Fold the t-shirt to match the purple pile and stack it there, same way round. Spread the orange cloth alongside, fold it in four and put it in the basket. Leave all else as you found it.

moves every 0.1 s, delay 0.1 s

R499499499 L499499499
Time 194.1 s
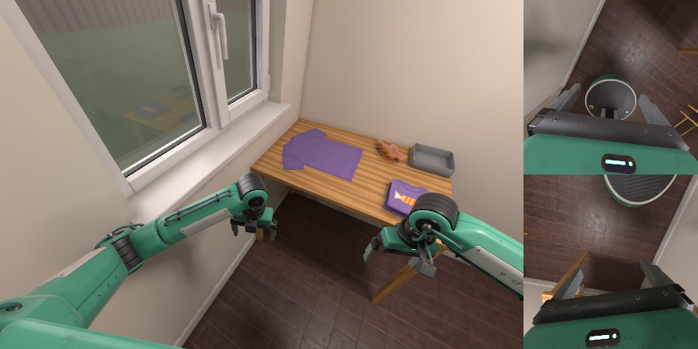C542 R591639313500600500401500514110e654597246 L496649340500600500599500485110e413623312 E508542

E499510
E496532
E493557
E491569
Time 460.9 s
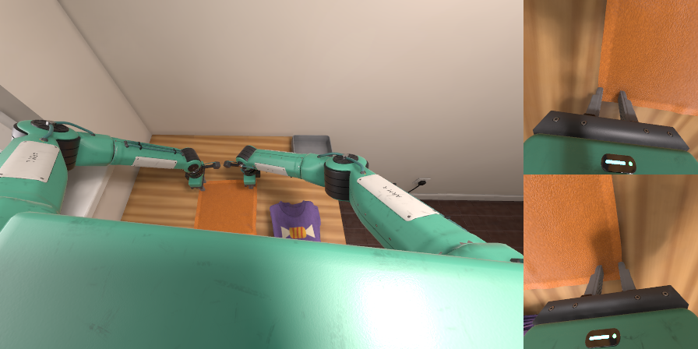C560 R491710360500600500497500600029e556609312 L435710357500600500503500400030e385587319 E506560

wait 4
R501500499
R501501499 L500500499
L500501499
R501501499
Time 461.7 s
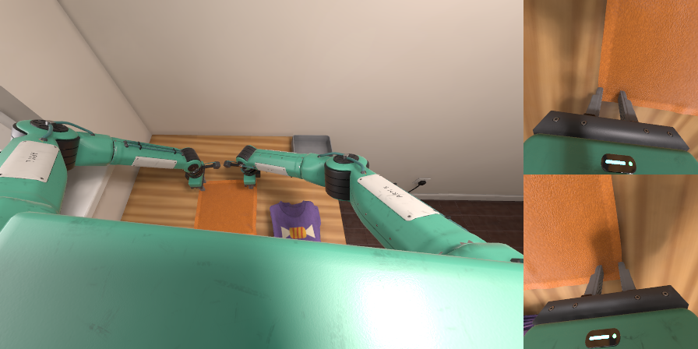C560 R490711360500600500497500600029e556609312 L435711357500600500503500400030e385587318 E506560

hold
R501502499 L500501499
hold
R501501499501500500497 L501502499500500501496
R501502498 L501502498
R501502497500500500494 L500501497500500500496
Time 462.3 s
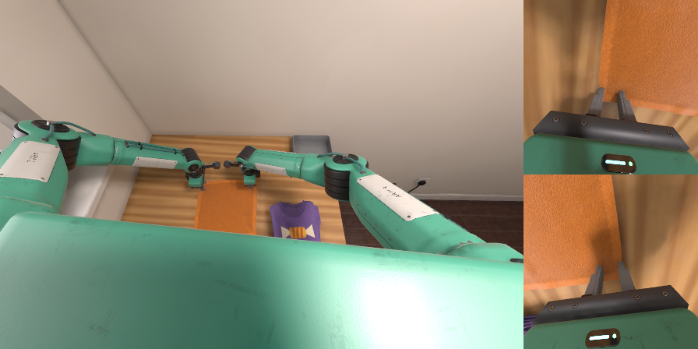C560 R490711360500600501497499600026e556609312 L435711357499600500503500400026e385588319 E506560

R501502496 L500501496
R501502496500500500496 L500502495500500500496
R502502495 L501502495
R502502495500500501496 L501501495500500500496
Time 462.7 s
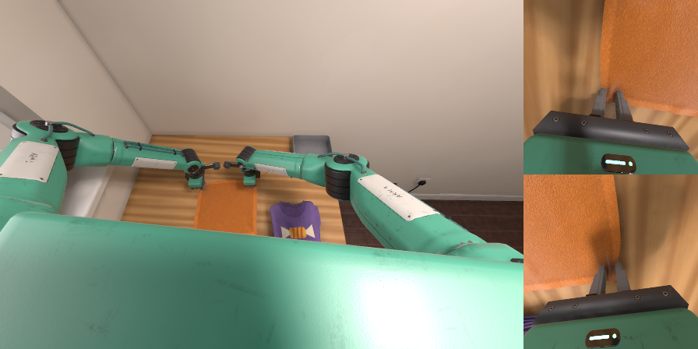C560 R490711359500600501497499600018e556609312 L435711356500600500503500400018e385588318 E506560

R501502494 L500502494
R501502495500500500497 L500502495500500500496
R501502495 L500501495
R501502495499500500495 L500502495499500500495
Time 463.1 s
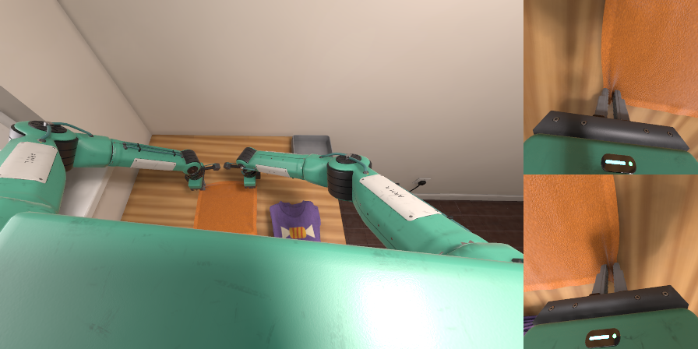C560 R490711358500600501497499600011e557610312 L435711355500600501503501400010e384587318 E506560

R502502494499500500495 L500502494499500501495
R502502494 L500502493
R502502494
hold
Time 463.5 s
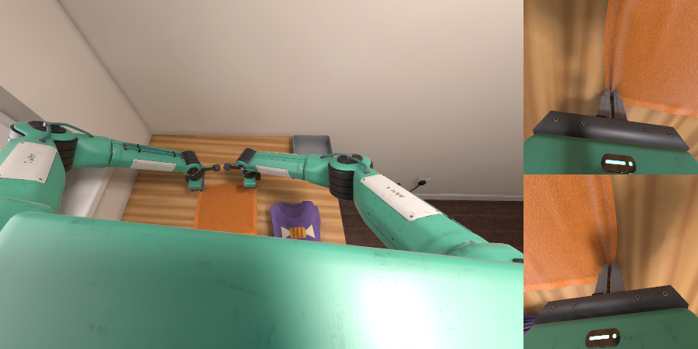C560 R491711356500600500496500600005e558610312 L435711353499600500503500400004e384587318 E506560

L500501497500500500490
R501502498
L501502497
hold
hold
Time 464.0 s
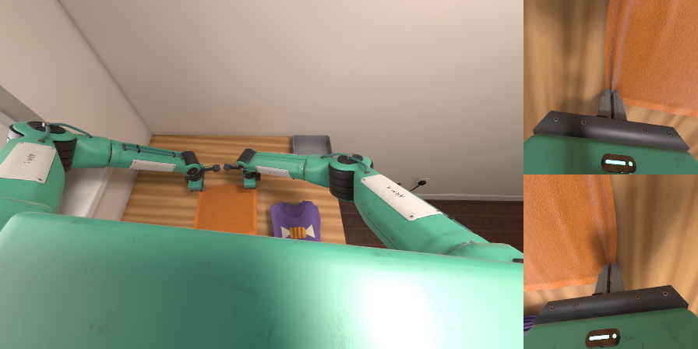C560 R491711356500600500496500600005e558610312 L435711353499600501503501400004e384588318 E506560

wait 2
R501499498 L500499497
R501496497501501500500 L500496497
R501493497 L501493497500500499500
R501489497501500500500 L501489498501500499500
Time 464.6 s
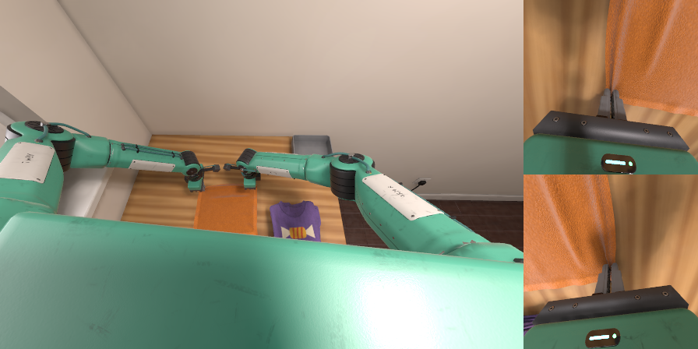C560 R491709355500600501497499600004e560609312 L435709352500600500503500400003e383587317 E506560

R501486497501500500500 L501486497
R501485495502500500500 L501484495502501500500
R501484493502500500500 L501483493502500500500
R501482491502500500500 L501483491502500501500
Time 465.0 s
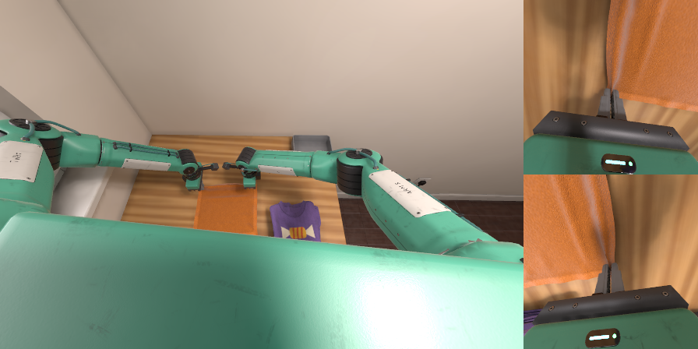C560 R491703354500600503497497600004e565606314 L435703351501600502503502400003e379583315 E506560

R501482489502500500500 L501482489502500500500
R501483486502500500500 L501482487503500500500
R501483485503500500500 L501484484503500500500
R501484483503500500500 L501485482503500500500e491492494
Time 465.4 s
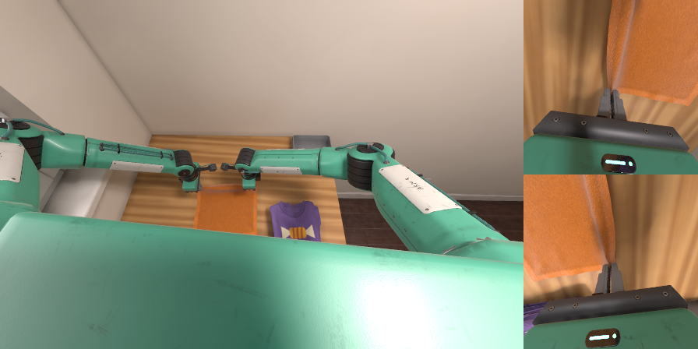C560 R491696349500600507497493600004e571603316 L436696346500600506503506400003e373579312 E506560

R501487481504500500500 L502487481504500500500
R502489481505500500500 L502488481505500500500
R501490479505500500500 L502490479506500500500
R501491478505500500500 L501492478506500500500
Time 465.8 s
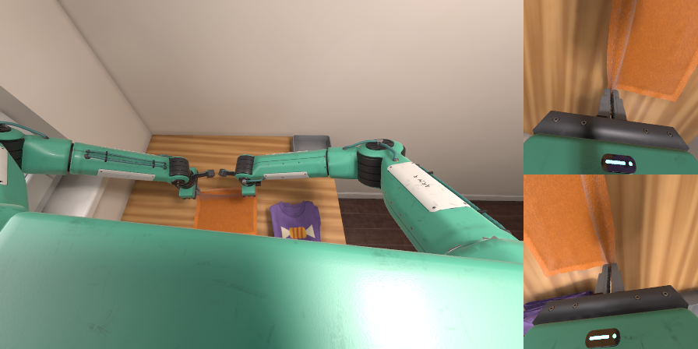C560 R491691341500599514497486599004e575601317 L436691338500599513503513401003e368578307 E506560

R501494478505500500500 L501494477505500500500
R501496477505500500500 L501496478505500500500
R502498477506500500500 L502498477506500500500
R502500478506500500500 L502500477506501500500
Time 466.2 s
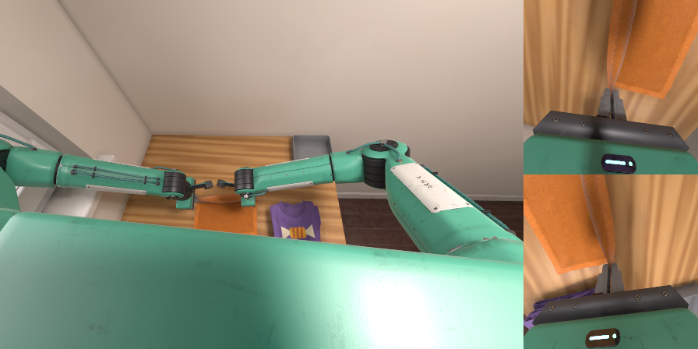C560 R491689332500598522497478598004e578602316 L436690328500598521503521402003e364579301 E506560

R502502477505500500500 L502502477506501500500
R501504478505500500500 L501504478506500500500
R501506479505500500500 L501506479506500500500e499509494
R501508480506500500500 L502507480506500500500e501510495
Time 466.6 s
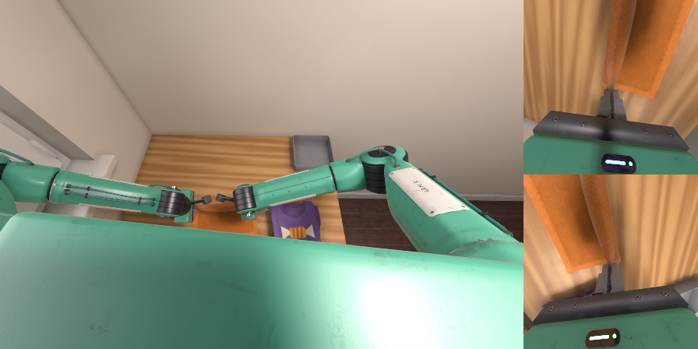C560 R492691323500596529497471596004e578606314 L436691320500596529503529404003e363583297 E506560

R501509481506500500500 L502508482505500500500
R501510483505500500500 L501510483505500500500
R501511486505500500500 L501511485505500500500
R501511487505500500500 L501511487505500500500
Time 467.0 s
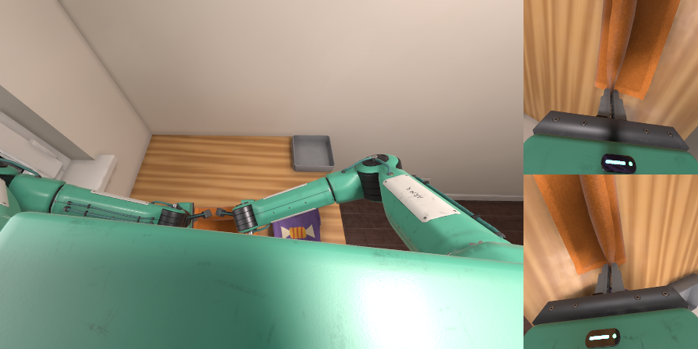C560 R492696316500593537497463593004e576611311 L437696313501593536503536407003e363589294 E506560

R501511489504500500500 L501511489505500501500
R501511491504500500500 L501511490504500500500
R501511493504500500500 L501511492504500500500
R501510493504500500500 L501511494504500500500
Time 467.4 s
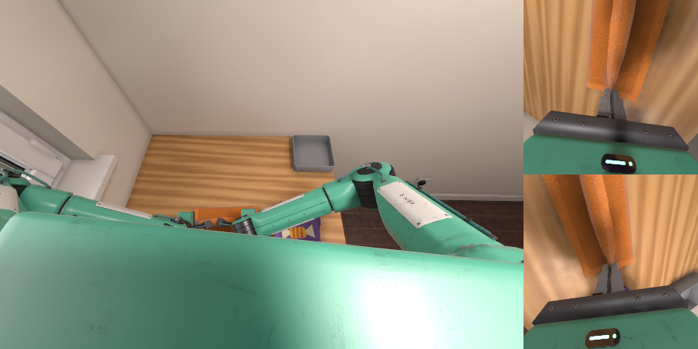C560 R492701312501591542497458591004e574615308 L437701309500591542503542409003e364594292 E506560

R501509494504500500500 L501509495504500500500
R501508496503500500500 L501507496503500500500
R501508498502500500500 L501507497503500500500
R501506498502500501500 L502505499
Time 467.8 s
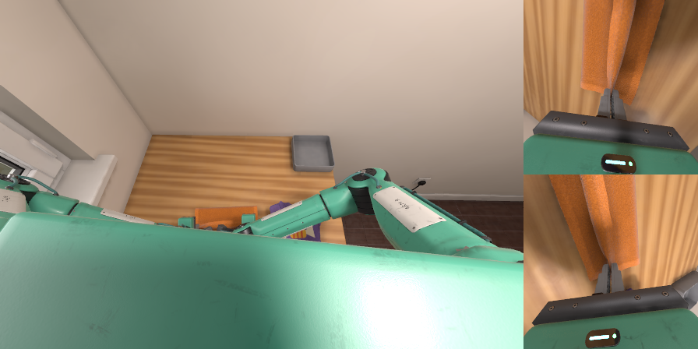C560 R492705311501589546497454589004e573618306 L437705308500589546503546411003e366598291 E506560

L501503499
R501500499
hold
hold
R501499498499499499504 L501499497500500501510
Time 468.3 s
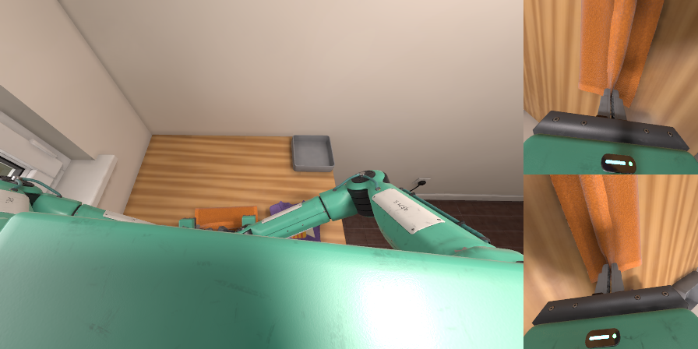C560 R492706311500588547497453588004e573618305 L437706308500589546503546411003e366599291 E506560

R501499496498499499511 L501499496500500501511
R501499495497500500500 L501499495498500500500
R501499494496500500508 L500499494496500500508
R501499493495500500500 L501498493495500500500e500495506
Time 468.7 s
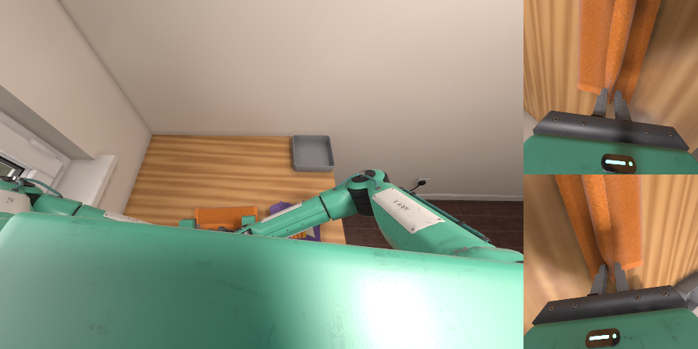C560 R492706309500590544497456590023e573618305 L437706306500590544503544410022e366598291 E506560

R501499493494500500505 L501499493494500500506
R501500492493500500500 L501500493493500500500
R501501491493500500500 L501500491493500500500
R501501489493500500500 L501500489493500500500
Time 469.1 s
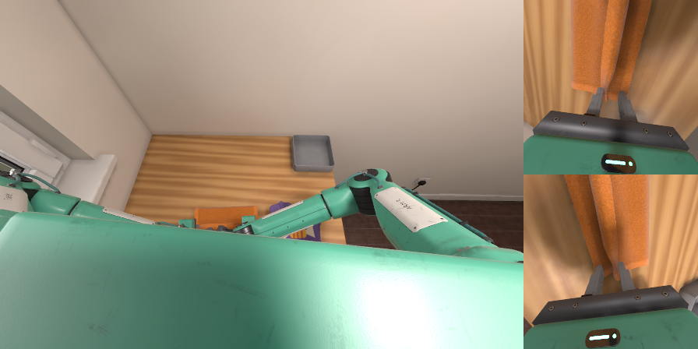C560 R492706306501594535496465594028e574617305 L437706303500594535503535407028e366596293 E506560

R501500487493500500500 L501500487493500501500
R501500486493500500500 L501500486493500501500
R501500486493500500500 L502500486493500500500
R501500486494500501500 L501500486494500500500
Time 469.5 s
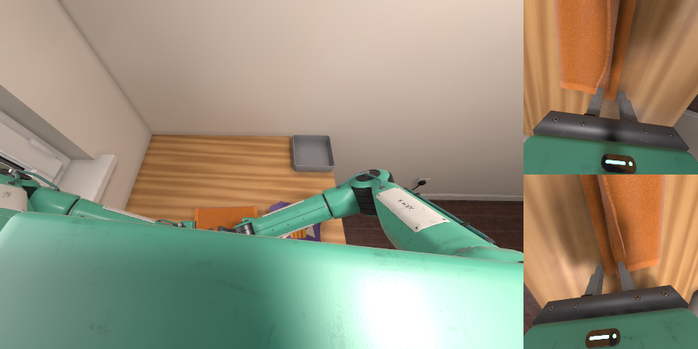C560 R492706301501597525496475597028e576618305 L437706298500597525503525403028e366595294 E506560

R501499486495500501500 L501499486495500500500
R501497487495500500500 L501497487495500500500
R501493490496500500500 L501493489495500500500
R501487492496500500500 L501487492496500500500
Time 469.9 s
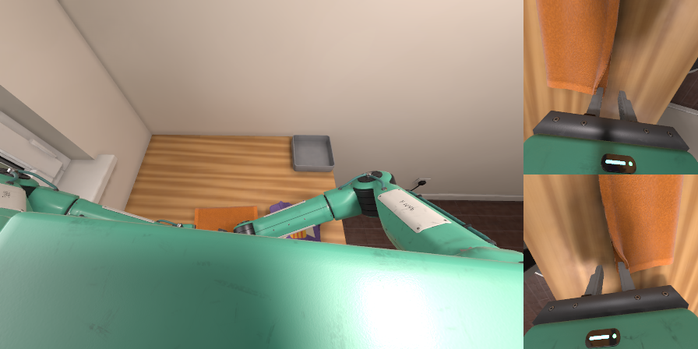C560 R492706296500599517496483598028e577618305 L437706293500598517503517402028e365594294 E506560

R501482495495500500500 L501482495496500500500
R501478498495500500500 L501477499495500500500e495483505
R501476502495500500500 L501475503495500500500e495481506
R501476507495500500500 L501476507496500500500e495482505
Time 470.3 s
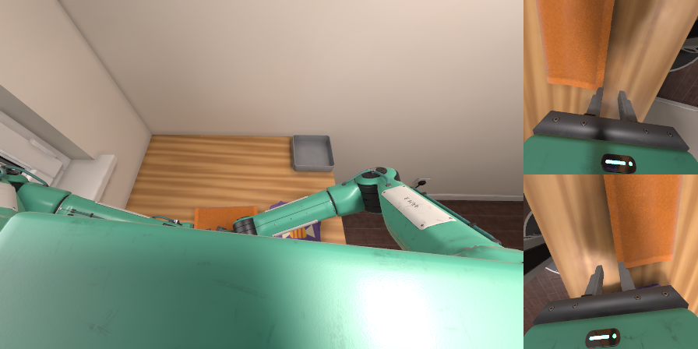C560 R492698295500599510496490599028e579614308 L437698292500599511503511401028e363588295 E506560

R501479509496500500500 L500480508496500500500
R500488506 L500487505
R500496501
hold
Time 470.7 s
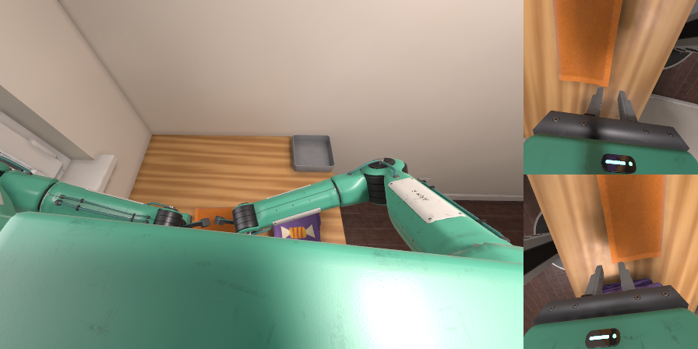C560 R492691298500600506496494600028e580611310 L437691294500600506503506400028e361583295 E506560

R501499498
hold
hold
R501500500 L501500500
R501500500 L500500500
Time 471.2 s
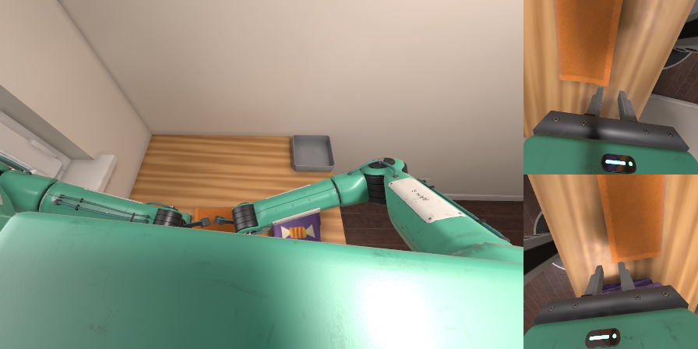C560 R492691297500600506496494600028e580611310 L437691294500600506503506400028e361583295 E506560

hold
hold
hold
R502494501500503500500 L501499502500497501500
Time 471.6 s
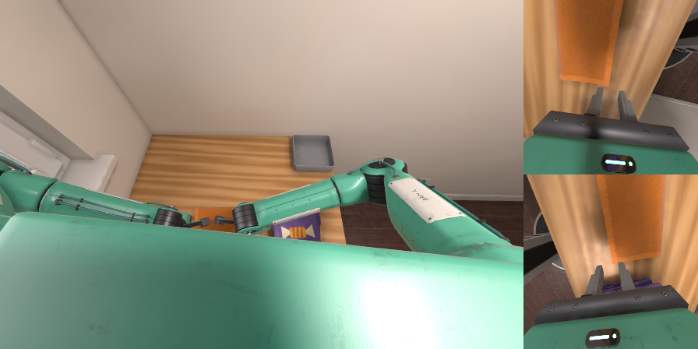C560 R492691298500600506496494600028e580611310 L437691295500600506503506400028e361583295 E506560

R503487502499507500500e503494504 L501499504500494500500
R504484503499509500500 L501498505499492500500
R504483504500509500503 L501498506499490500503
R505482505500510500500 L501498507500489500500
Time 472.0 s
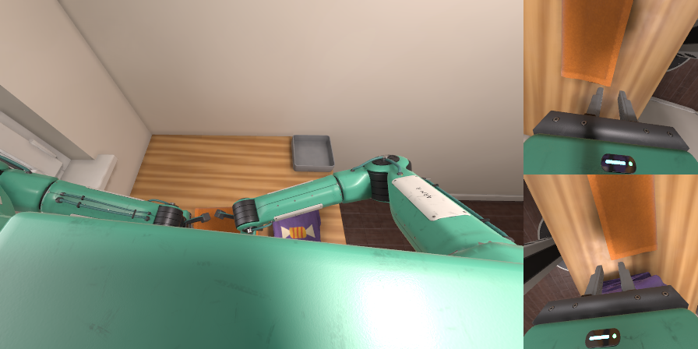C560 R494685299501600505508495600031e582609311 L437691297499600505514505401031e362583295 E506560

R506482506500511501500 L501499506500489500500
R509482507500512501500 L501499506500489499500
R511481508500513500500 L502499507500488499500
R512481509500514500500 L501500508500486500500
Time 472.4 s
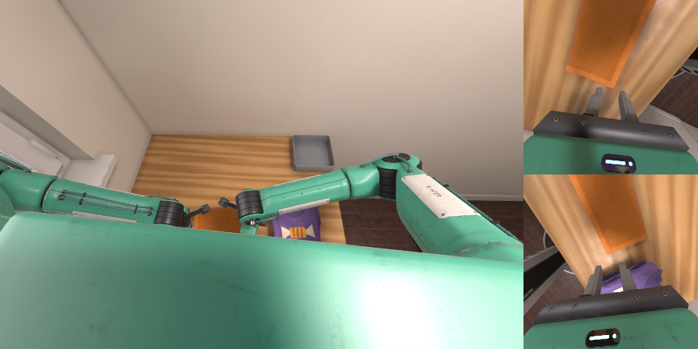C560 R497677303501600504526495597031e587607311 L437690300499600505531505405031e361584295 E506560

R514482511500514501500 L501500507500485500500
R516482513500514501500 L501500507500485500500
R518483513499515500500 L501501507499485499500
R520484514499516500500 L501501507499485499500e502500503
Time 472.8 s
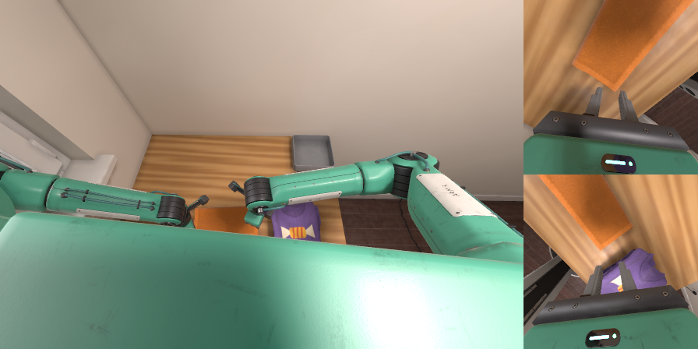C560 R503669308501600503546497589031e595605310 L437691304499600503552504415031e361585294 E506560

R522485515500516500500 L501502507500484500500
R524487516500516500500 L501502507500483500500
R525488517500517501503 L501503506500483499500
R526489517499517501500 L501504506500484499500
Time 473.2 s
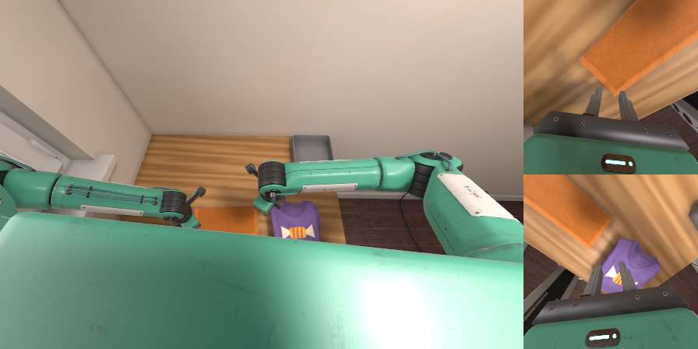C560 R513664316501600503567497575034e604602308 L437692307499600503571503430031e362586294 E506560

R527490518499517500500 L501504505499484500500
R528492519500516500500 L501504505499484500500
R528493518500516500500 L501505505500484499500
R528495518500516500500 L501505504500484499500
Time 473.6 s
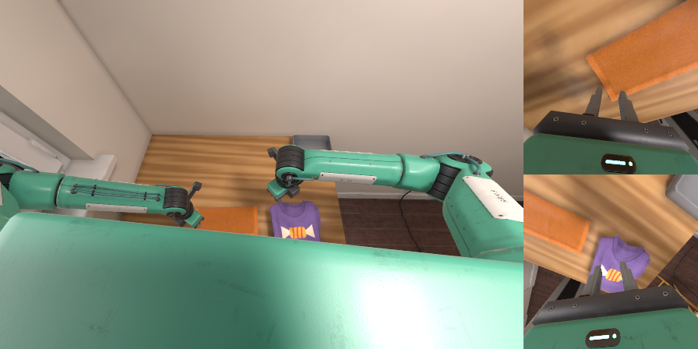C560 R524660324501600501583498556034e614599304 L437695310499600501586501449031e362588294 E506560

R527496518500516500500 L500505504500484500500
R527497517500515501500 L500506502500485500500e504504502
R526497517500514501500 L501506502500486499500
R525498516500513500500 L501506503500486499500
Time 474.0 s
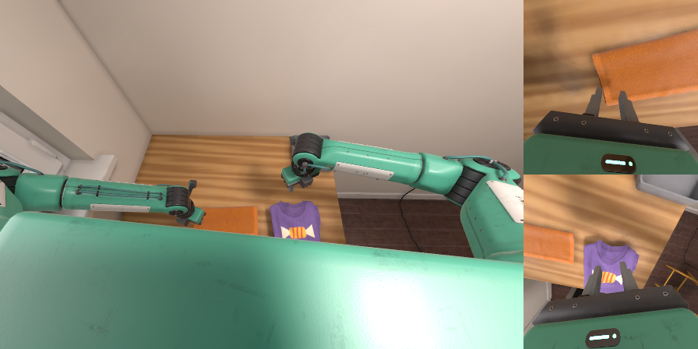C560 R536659332500600501593499536034e622597299 L437698312499600501595501470031e363591294 E506560

R523499515500513500500 L501506502499487500500
R522499514500513500500 L500505501499488500500
R520500512500511500500 L500505501500489500503
R519500511500510500500 L501505500500490500500
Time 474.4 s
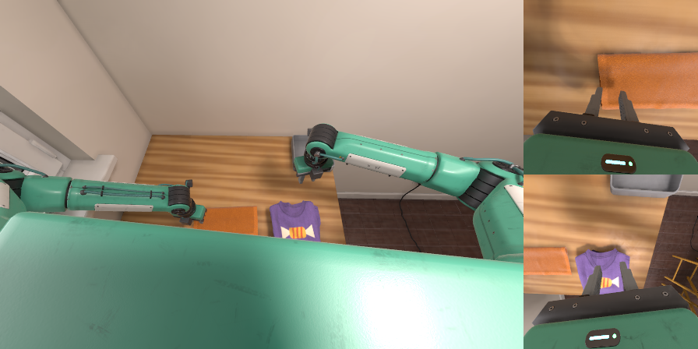C560 R545659338500600500598500518034e627595296 L437701313500600500599500489031e364593293 E506560

R517500510500510501500 L501505500500490499500
R515501509500509501500 L500504500500491499500
R513501508500507500500 L500504500500493500500
R507500504500504500500 L500502499500496500500
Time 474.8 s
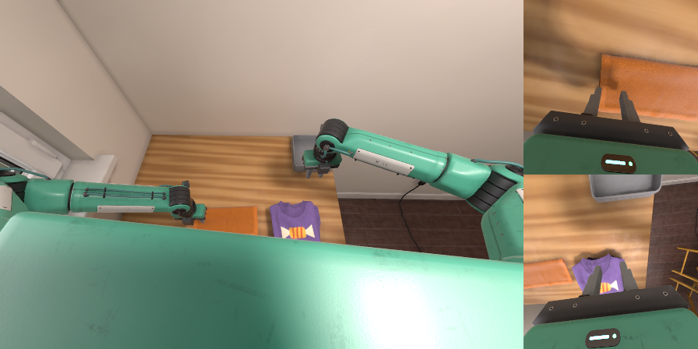C560 R551660343499600500600501505034e630595294 L437703313500600499600500502034e364595292 E506560

R503499501
hold
hold
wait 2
R500499498
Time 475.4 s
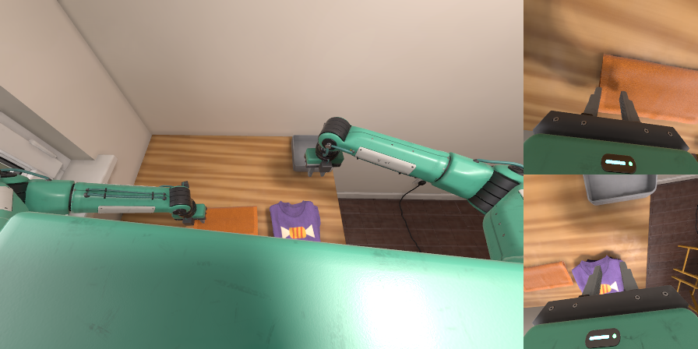C560 R552660343499600500600501503034e630595293 L437703313501600499600499503034e364595292 E506560

R499499498
hold
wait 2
L501501499
L501503499
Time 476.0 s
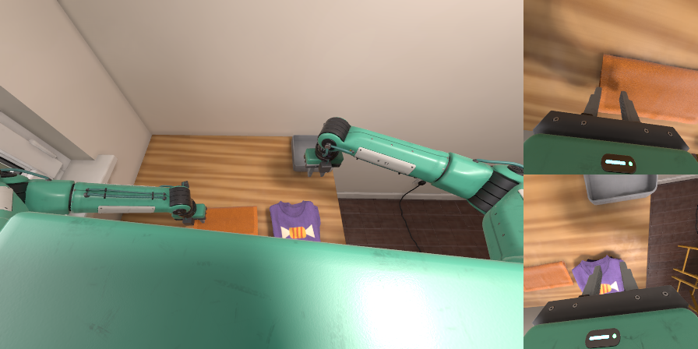C560 R552660343499600500600501503034e630595293 L437703313501600499600499503034e365595292 E506560

L501505499
L501505499501500501500
L501505499
L501505499
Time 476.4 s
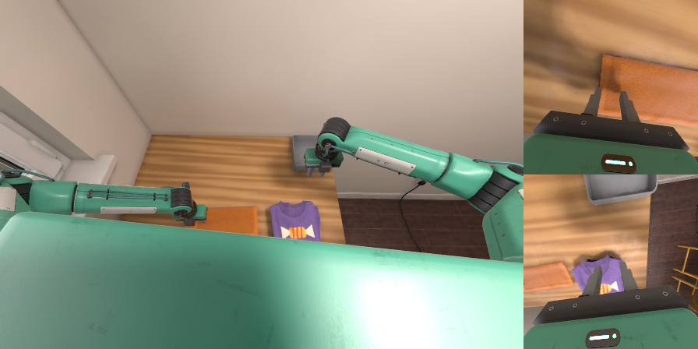C560 R552660343499600500600501503034e630595293 L437706313500600500600500503034e366597292 E506560

L501505499
L501505499
L500504499
L500504499
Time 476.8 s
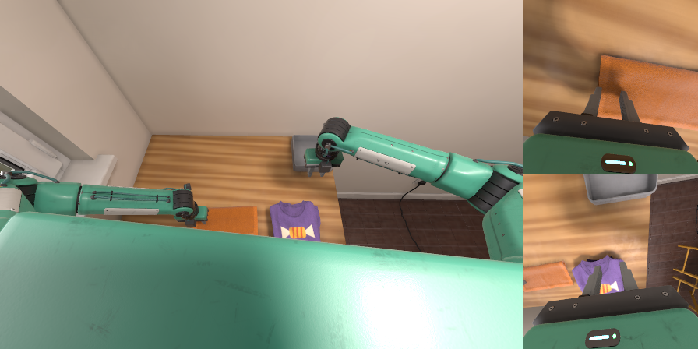C560 R552660343499600500600501503034e630595293 L438708313500600500600500503034e367598292 E506560

L501503499
L501503499e503501504
L500503499500500500497e503500504
L500504499
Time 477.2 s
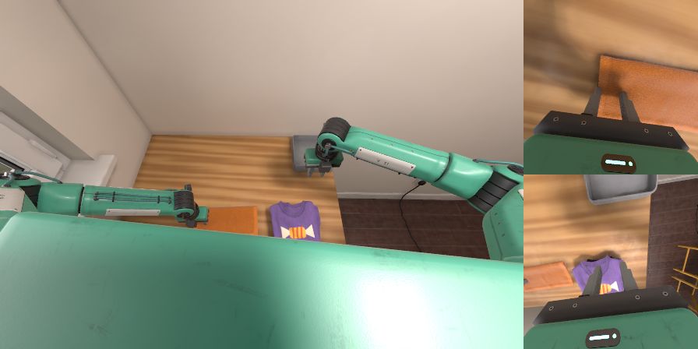C560 R552659343499600500600501503034e630595294 L438710313500600500600500503033e367598293 E506560

L500499499
hold
hold
hold
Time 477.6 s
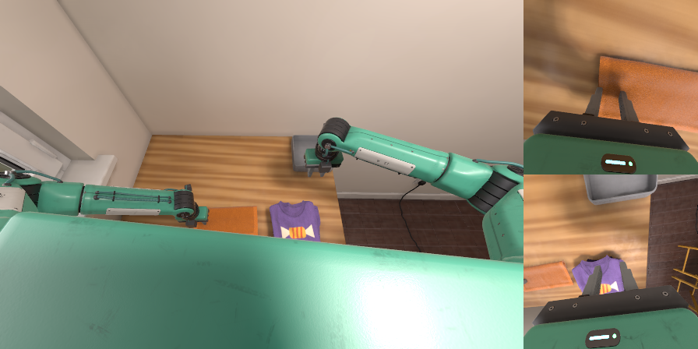C560 R552660343499600500600501503034e630595294 L438710313500600500600500503031e367598293 E506560

L500500499500500500503
hold
L500500499501500500497
hold
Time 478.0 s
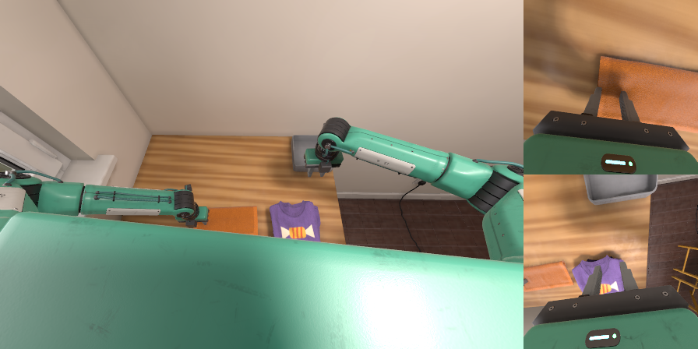C560 R552660343499600500600501503034e630595294 L438710313500600500600500503034e367598293 E506560

L500501499
hold
L500501499
L500502499
L500502499500500500503
hold
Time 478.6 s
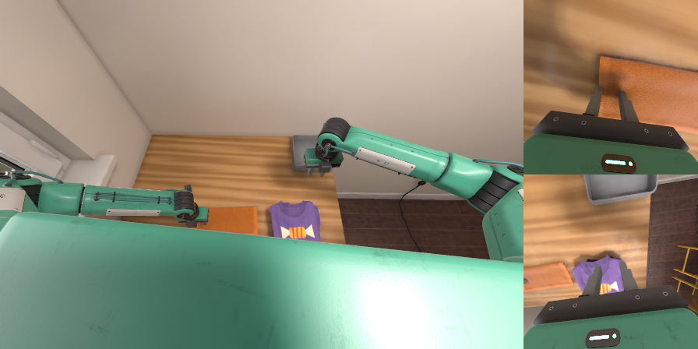C560 R552660343499600500600501503034e630595294 L438710314500600501600500503032e367599293 E506560

hold
L500502499500500500496
L501502499
L502501499500500500496
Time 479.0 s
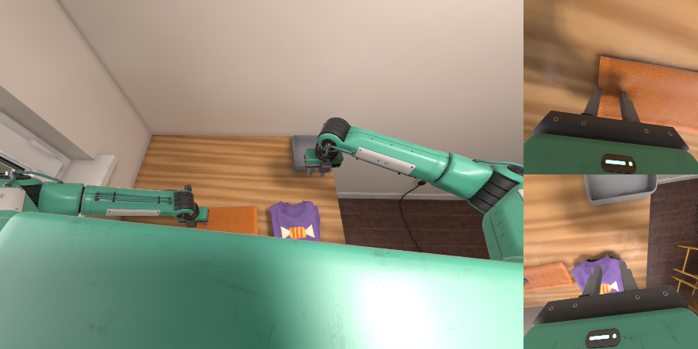C560 R552660343499600500600501503034e630595294 L438710314500600501600500503030e367599293 E506560

L503502499
L503502499500500500495
L504501499
L503502499500500500496
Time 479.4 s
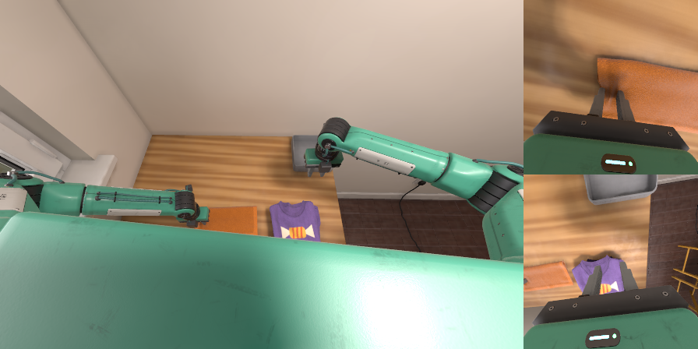C560 R552660343499600500600501503034e630595294 L438710314500600501600500503022e368599293 E506560

L503502499
L503502499500500500496
L504502499
L503501499500500500495
